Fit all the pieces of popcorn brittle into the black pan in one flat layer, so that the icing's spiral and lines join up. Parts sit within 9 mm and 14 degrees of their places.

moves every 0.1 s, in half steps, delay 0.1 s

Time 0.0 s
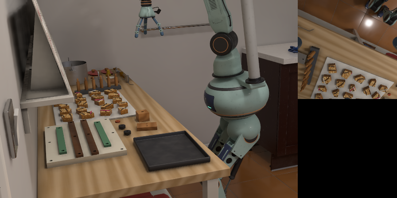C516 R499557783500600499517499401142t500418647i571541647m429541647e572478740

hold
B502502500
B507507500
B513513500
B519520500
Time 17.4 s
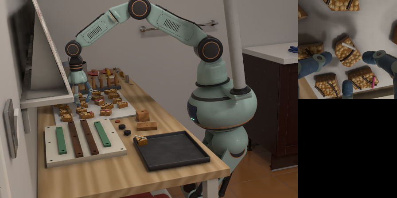C516 R413620682500600499586499449053t500465646i530517646m470518647e489517688

hold
R498520500t500497500i503502500m498501500
R498538502
R498542502m498501500
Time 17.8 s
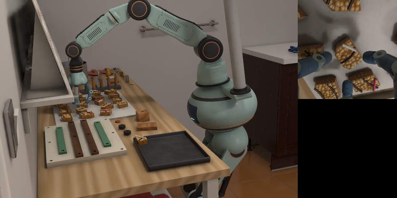C516 R413625682500600500586500449057t500463646i532518646m469518647e488519688

R498534500
R500524500
R500514500
hold
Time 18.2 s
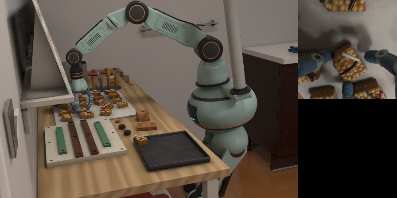C516 R412630682500600500586500449059t500463646i533519646m468519647e486522688

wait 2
Rt500505500i496498500m504497500
hold
Rt500505500i496498500m504497500
Rt500504500i496498500m504498500
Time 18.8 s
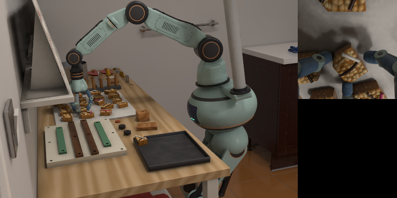C516 R412630682500600500586500449052t500467646i530517646m471517647e486522688

R500494500i496498500
R500486500t500502499i496498499m504498499
R500476500500502500500t500502499i497498499
R502468496500504500500
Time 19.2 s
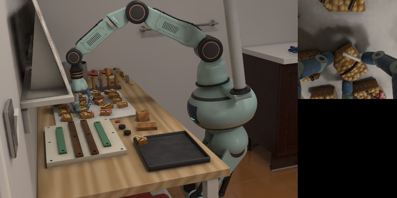C516 R412628682500600500586500449048t500468646i528517647m472516647e487521688

R516468480500518500500
R532476462500534498500
R546482444500550500500
R558488429500562500500
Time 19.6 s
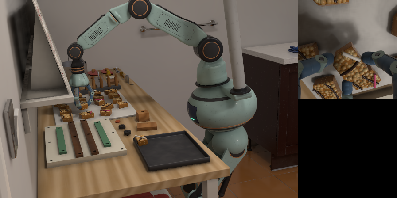C516 R417622677500600500575500433048t500468646i529516647m472516647e492514684

R567490420500572498500
R573490413500580498500
R576492409498584500500
R576494409498584500500
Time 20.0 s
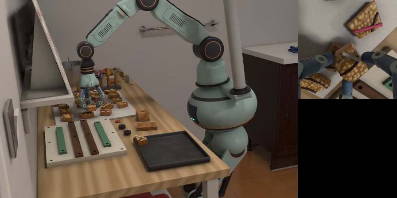C516 R433620658500600500527500404048t500468646i529516647m472516647e501505676

R576494409500584498500
R576496409500584498500
R578496407498584498500
R578496407498584498500
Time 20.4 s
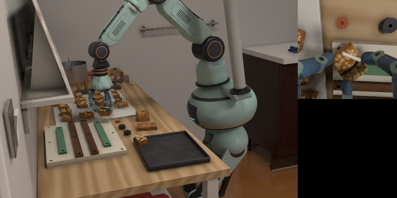C516 R450619638500600501463500407048t500468646i529516647m472516647e509500668

R576498409498584498500
R576498409498584498500
R578498407498586498500
R576500409498584498500
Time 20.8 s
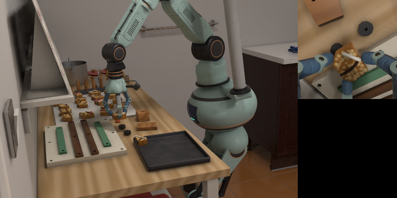C516 R467618618500600500415500447048t500468646i529516647m472516647e517498659

R576500409498584498500
R576500407498586498500
R576502407498586500500
R576504409500584500500
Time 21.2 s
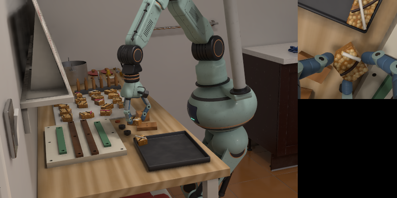C516 R484618598500600500400500509048t500468646i529516646m472516647e523499649

R571504417498576498500
R560504429498566498500
R546502442498552498500
R537504455498542498500
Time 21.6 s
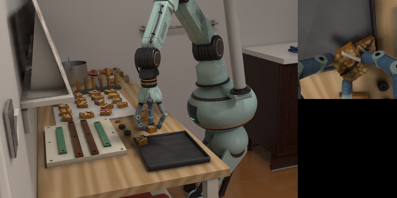C516 R498619580500600500420500560048t500468646i529516647m472516647e528503640

R525504471498528500500
R516504482500516500500
R507502491500508500500
R502500498
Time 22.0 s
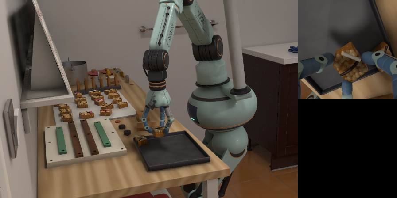C516 R504620574500600500432500574048t500468646i529516647m472516647e530504637

hold
hold
R498512500500500498500
R498526500
R498532500
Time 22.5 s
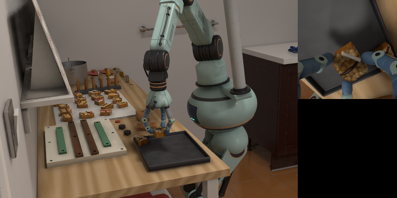C516 R503622574501600500433501574048t500468646i529516647m472516647e529506637

R500532502500498500500
R500530500
R500528500
R500522500
